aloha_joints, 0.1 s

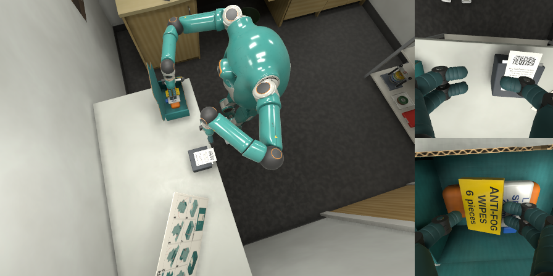R joints 82 41 -60 101 75 -95 -14, 470 -65 62, 11 2 -99, 4 100 2, 57, tips 0 -39 140, 12 34 140, -12 36 142. L joints 77 93 -49 130 104 -91 -32, 347 296 169, 4 0 -100, 0 100 0, 40, tips 0 29 129, 12 -28 131, -12 -28 131. Torso joints 469. Base. Camera 430 604 1145, -7 -28 -96, -96 29 -1
[1.340, 1.626, -0.856, 2.265, 1.815, -1.595, -0.559, 0.32, 0.000, 0.029, 0.129, 0.012, -0.028, 0.131, -0.012, -0.028, 0.131, 1.430, 0.707, -1.049, 1.762, 1.302, -1.664, -0.238, 0.45, 0.000, -0.039, 0.140, 0.012, 0.034, 0.140, -0.012, 0.036, 0.142, 0.469, 0.000, 0.000, 0.000]

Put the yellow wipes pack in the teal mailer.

[1.212, 1.585, -0.683, 2.256, 1.800, -1.662, -0.546, 0.32, 0.000, 0.030, 0.129, 0.012, -0.029, 0.130, -0.012, -0.028, 0.131, 1.391, 0.665, -1.011, 1.748, 1.243, -1.724, -0.247, 0.54, 0.000, -0.039, 0.140, 0.012, 0.047, 0.144, -0.012, 0.046, 0.144, 0.468, 0.000, 0.000, 0.000]
